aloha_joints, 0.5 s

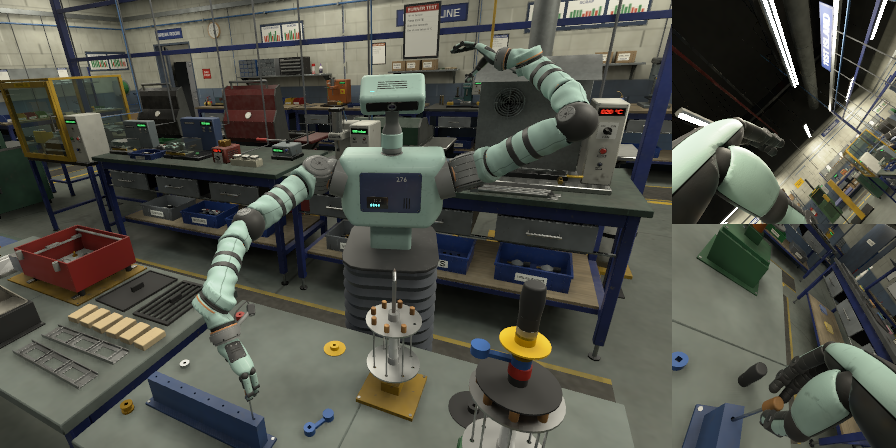R joints 68 45 -66 45 124 -57 -29, 647 -268 174, 0 0 -100, 71 70 0, 16, tips 12 24 104, 20 53 105, 5 53 106. L joints 117 71 27 120 152 -54 76, -152 208 791, -39 -78 -50, 25 43 -87, 81, tips 13 10 103, 18 -89 104, 3 -90 105. Torso joints 315. Base. Camera 1212 62 812, -90 -19 -39, -19 98 -4
[2.043, 1.236, 0.469, 2.087, 2.652, -0.935, 1.331, 1.00, 0.013, 0.010, 0.103, 0.018, -0.089, 0.104, 0.003, -0.090, 0.105, 1.185, 0.781, -1.146, 0.780, 2.156, -0.997, -0.507, 0.20, 0.012, 0.024, 0.104, 0.020, 0.053, 0.105, 0.005, 0.053, 0.106, 0.315, 0.000, 0.000, 0.000]

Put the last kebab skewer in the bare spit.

[2.043, 1.236, 0.469, 2.087, 2.652, -0.935, 1.331, 1.00, 0.013, 0.010, 0.103, 0.018, -0.089, 0.104, 0.003, -0.090, 0.105, 1.182, 0.776, -1.143, 0.771, 2.156, -0.995, -0.515, 0.00, 0.012, 0.032, 0.105, 0.020, 0.043, 0.105, 0.005, 0.042, 0.106, 0.315, 0.000, 0.000, 0.000]
